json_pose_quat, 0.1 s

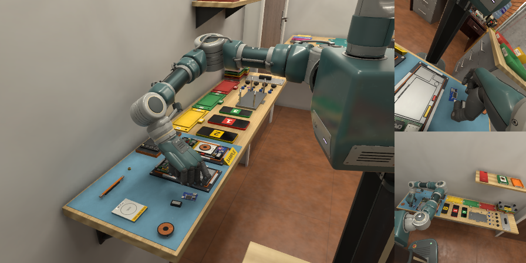R 411 3 844, 1 1 -100, -91 42 0, 28, tips 17 17 106, 16 76 108, 6 43 74, -10 40 66, -22 39 59. Base. Camera 332 595 1325, 8 -87 -48, -100 -9 0
{"arm": {"position": [0.411, 0.003, 0.844], "rotation": [0.005, -0.537, 0.844, 0.002], "gripper": 0.028, "thumb": [0.017, 0.017, 0.106], "index": [0.016, 0.076, 0.108], "middle": [0.006, 0.043, 0.074], "ring": [-0.010, 0.040, 0.066], "little": [-0.022, 0.039, 0.059]}, "base": [0.000, 0.000, 0.000]}

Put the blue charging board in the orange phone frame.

{"arm": {"position": [0.406, 0.012, 0.844], "rotation": [0.004, -0.612, 0.791, 0.004], "thumb": [0.016, 0.017, 0.106], "index": [0.016, 0.077, 0.108], "little": [-0.021, 0.039, 0.059]}}
